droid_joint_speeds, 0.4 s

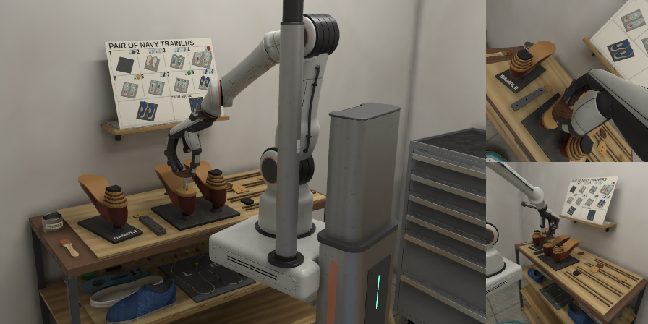R joints 9 -19 141 17 27 -41, 480 -9 201, 1 -1 -100, 99 11 1, 42, tips 21 37 176, 33 103 177, 9 99 178, -14 60 80, -31 60 72. Torso joints 530. Base. Camera -755 1098 717, 64 -72 -29, -75 -66 0

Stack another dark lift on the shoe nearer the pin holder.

[-0.03, 0.05, 0.04, -0.01, -0.11, 0.14, 0.80, 0.000, 0.000, 0.000, 0.000, 0.000, 0.000, 0.000, 0.000, 0.000, 0.000, 0.000, 0.000, 0.000, 0.000, 0.000, 0.000, 0.000, 0.000, 0.000]
